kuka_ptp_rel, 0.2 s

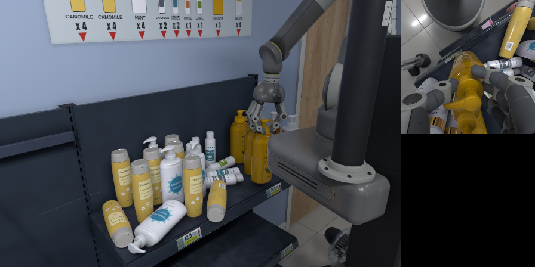R joints 62 29 57 126 -44 47 -66, 474 -70 256, 2 7 -100, 35 93 7, 40, tips 0 -29 175, 30 12 174, 0 34 179, -30 29 179. Torso joints 892. Base. Camera -368 568 601, 86 -38 -33, -41 -91 -3

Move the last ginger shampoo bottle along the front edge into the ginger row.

PTP_REL {A1 1.16, A2 3.63, A3 -2.20, A4 -4.20, A5 -2.17, A6 2.02, A7 -6.92}
GRIP(25.0)
